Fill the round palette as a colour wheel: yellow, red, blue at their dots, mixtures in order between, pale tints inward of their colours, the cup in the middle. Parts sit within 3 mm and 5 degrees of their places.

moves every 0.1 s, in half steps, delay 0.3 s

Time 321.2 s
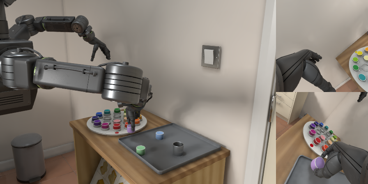C516 R490606490500600499469501595020t512515605i513556606m506538555r491535549l482534544e490539399 L451548576500600500418500443081t513510603i518411604m503410605r489410602l476412586e357505579

R407502624503480499500e499508637
R416508613503484499500e491506630
R427514596503486499500e484514614
R446520569
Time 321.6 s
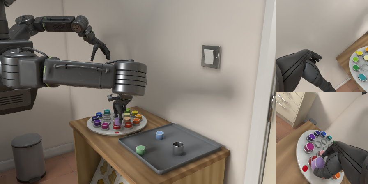C516 R475607510500600499457501591019t512515604i512556605m506538553r492536548l482535543e493541419 L451548576500600500418500443081t513510603i518411604m503410605r489410602l476412586e357505579

R463522543
R480518522
Rt501512498i502489497
Rt500508499i501492498
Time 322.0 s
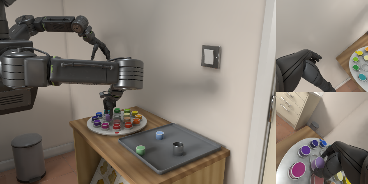C516 R464609526500600499450501587019t512515604i512556605m506537553r492536547l481535543e491542438 L451548576500600500418500443081t513510603i518411604m503410605r489410602l476412586e357505579

R498500499t501507499i501493498m500500501r500500501l501500501
Rm500500502l501499502
Rr500499502
Rt500507499i501493499
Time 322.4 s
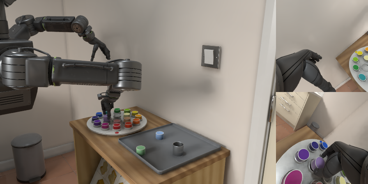C516 R461611529500600500450500586019t512515604i512557606m506537553r492536547l481535543e490544441 L451548576500600500418500443081t513510603i518411604m503410605r489410602l476412586e357505579

hold
hold
R500500496
hold
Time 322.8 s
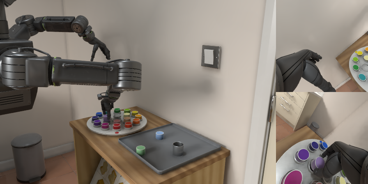C516 R461611529500600500450500586020t513515604i512557605m506537555r492535549l482534545e490544441 L451548576500600500418500443081t513510603i518411604m503410605r489410602l476412586e357505579

hold
hold
hold
R500498500
R499500502
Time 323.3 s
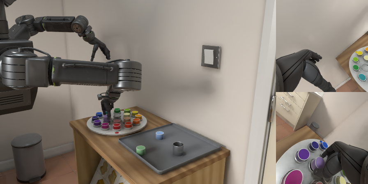C516 R461611529500600500450500586020t512515604i512557606m506537555r492535550l482534545e490544441 L451548576500600500418500443081t513510603i518411604m503410605r489410602l476412586e357505579

R499504502
R497508501
R498514499
R497520497
R499520497
R499516497
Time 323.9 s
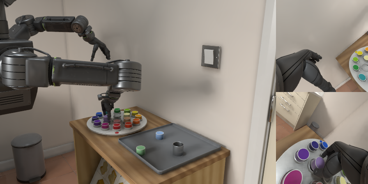C516 R461612529500600500450500586020t512515604i512557606m506537555r492535550l482534545e490544442 L451548576500600500418500443081t513510603i518411604m503410605r489410602l476412586e357505579

R499512497t499507499i501491498m500500501
Rt499508499i502490497
Rt500509499m499500500r500500499
R499500497m500500499r500501499l500501499
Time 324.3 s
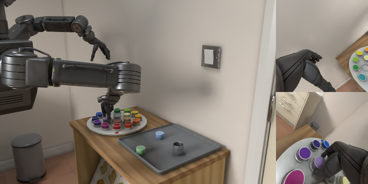C516 R461614529500600500450500586020t513515604i512557606m506537555r492535550l482534545e490546442 L450548576500600500418500443081t513510603i518411604m503410605r489410602l476412586e357505579

Rt501511499i501490498m500500498r500501498
Rt501512498i501489497
Rt501509499i501491498
Rt500503499i500497499m500500501r500500501
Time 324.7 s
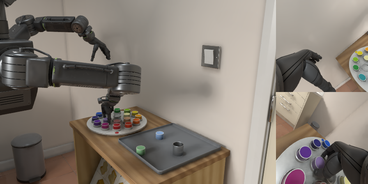C516 R461615530500600500450500586020t512515604i513556605m505537555r492535549l482534544e490547442 L451548576500600500418500443081t513510603i518411604m503410605r489410602l476412586e357505579

R499502497t500499500i500501500
Rt500498500
R500498496t500498500i501502500
R501488496t500497500i501502500
R507476492t500495500i500508500m500500501r500499501l500500501
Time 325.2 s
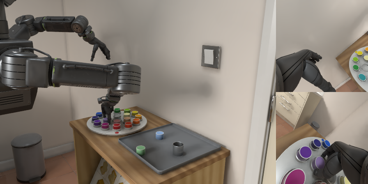C516 R461616529500600500450500586021t512513604i513558605m506537555r492536549l482535544e490547442 L451548576500600500418500443081t513510603i518411604m503410605r489410602l476412586e357505579

R521462485500502500500t501498500i500508500m500499504r500498503
R540456471500506500500t501501500m500500505r500499504l501498503
R568460454500514500500i500502500m500500505l500499503e515476441
R595468437500520500500r499500503e515476424
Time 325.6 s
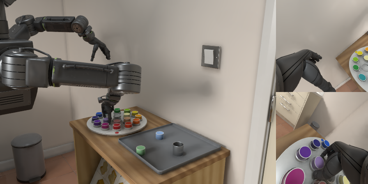C516 R462614529500600500450500586028t512510604i513563605m506537556r492535549l482535544e490546442 L451548576500600500418500443081t513510603i518411604m503410605r489410602l476412586e357505579

R612480425500528500500m500500502l500500501
R621490419500532500500r500500502l500500501
R624494418500534500500r500500501l500500501
R624498418498536499500l500500501
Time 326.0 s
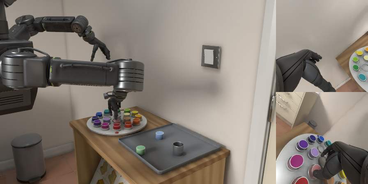C516 R472608523500600500456500590028t512511604i513567605m506537561r492534554l482534547e492542434 L451548576500600500418500443081t513510603i518411604m503410605r489410602l476412586e357505579

R624498418498536499500l500500501e496498425
R624500418500536500500e494496431
R626500417500536500500
R624502418500534500500
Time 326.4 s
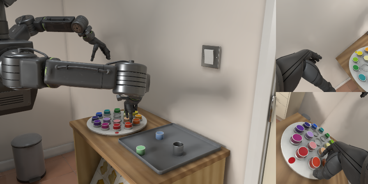C516 R491607510500600500473500596028t512511604i513567605m506537562r491534555l482534548e493542419 L451548576500600500418500443081t513510603i518411604m503410605r489410602l476412586e357505579

R612506426498528499500l501500501
R595512437499522497500
R568518454
R545522469501508498500l500499500
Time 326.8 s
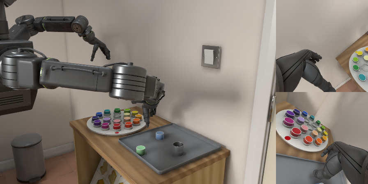C516 R511608498499600500491500600028t512511604i513567605m506537562r491534555l482534549e492541409 L451548576500600500418500443081t513510603i518411604m503410605r489410602l476412586e357505579

R525518482
hold
hold
hold
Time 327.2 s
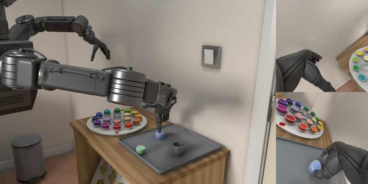C516 R522610491500600500499500600028t512511604i513567605m506537562r491534555l482533550e491544405 L451548576500600500418500443081t513510603i518411604m503410605r489410602l476412586e357505579

hold
hold
hold
R497498501
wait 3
R497508501
R495518502
R495528502
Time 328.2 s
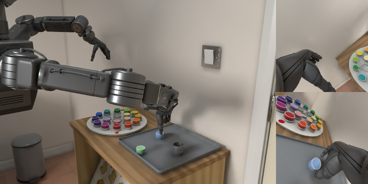C516 R523611491500600500499500600028t512511604i513567605m506537562r491534555l482533550e491545405 L451548576500600500418500443081t513510603i518411604m503410605r489410602l476412586e357505579

R496528500
R498522499
hold
hold
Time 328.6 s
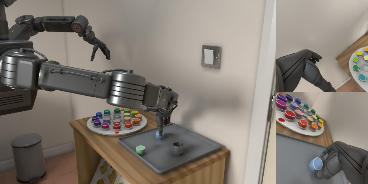C516 R523614491500600500499500600028t512511604i513567605m506537562r491534555l482533550e491546406 L451548576500600500418500443081t513510603i518411604m503410605r489410602l476412586e357505579

hold
hold
Rt500503500i499497500
R498500499t500505500i499495500
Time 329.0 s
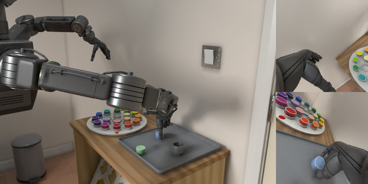C516 R523616491500600500499500600028t512511604i513567605m506537562r491534555l482533550e491547407 L451548576500600500418500443081t513510603i518411604m503410605r489410602l476412586e357505579

Rt500505500i500495500
Rt500505500i500494500
Rt500504500i500494500
Rt500499500i500499500
Rt501504499i501495499
